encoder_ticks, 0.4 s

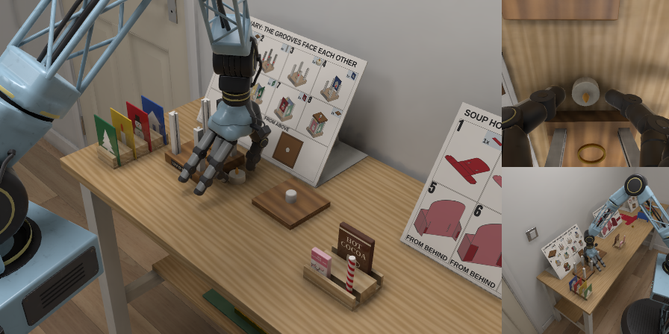R joints 22 42 26 112 -32 34 -138, 666 -24 33, -1 0 -100, -96 29 1, 51, tips 0 -38 176, 30 125 157, 0 36 178, -30 125 157. Torso joints 515. Camera -317 -746 875, 68 47 -57, 57 -82 -1
2304,2531,2339,3320,1685,2430,474,51,0,-38,176,30,125,157,0,36,178,-30,125,157,515

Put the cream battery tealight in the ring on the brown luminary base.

2298,2541,2332,3320,1678,2420,481,51,0,-38,176,30,125,157,0,36,178,-30,125,157,515
